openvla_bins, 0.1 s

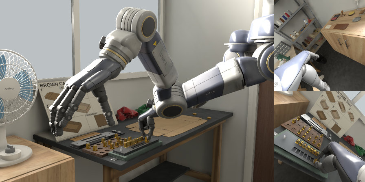R 42 199 1179, 1 99 13, -75 -8 65, 1, tips 15 35 124, 16 56 125, 7 45 63, -10 42 56, -22 42 51. L -107 68 556, -1 99 13, 85 -6 52, 96, tips 15 12 123, 21 -106 124, 4 -106 125, -13 -107 122, -28 -104 102. Base. Camera 406, 1 -99 -13

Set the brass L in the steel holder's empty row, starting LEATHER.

128 129 128 128 128 128 0 128 128 128 128 128 128 128 128 128 128 128 128 128 128 128 128 128 128 128 128 128 255 128 128 128 128 128 128 128 128 128 128 128 128 128 128 128 128 128 128
